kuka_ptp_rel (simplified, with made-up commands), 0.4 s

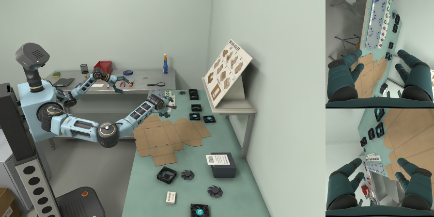R joints 71 50 -60 73 -89 49 -20, 703 -258 1031, 67 46 -59, -49 -33 -81, 76, tips 19 -46 131, 19 46 131, -19 46 131, -19 -46 131. L joints 34 28 -15 110 -148 79 11, 622 209 1031, 78 -21 -59, 57 -16 81, 75, tips 19 46 131, 19 -46 131, -19 -46 131, -19 46 131. Torso joints 674. Base. Camera 42 -1249 1698, 46 74 -49, 84 -55 -3

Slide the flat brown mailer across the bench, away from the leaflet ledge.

R: PTP_REL {A1 -0.09, A2 -0.02, A3 0.02, A4 -0.02, A5 -0.02, A6 -0.07, A7 -0.04}
R: GRIP(76.4)
L: PTP_REL {A1 0.20, A2 -0.01, A3 -0.19, A4 -0.08, A5 -0.03, A6 0.02, A7 0.14}
L: GRIP(76.0)
SET_torso({t1 -35.8})
